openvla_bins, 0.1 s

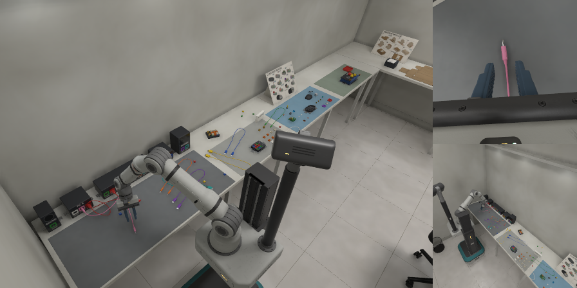R -465 406 1527, 11 94 32, -92 23 -33, 30. Base. Camera 1419, 6 -75 -66

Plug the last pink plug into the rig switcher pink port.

130 140 132 128 125 126 53 128 128 128
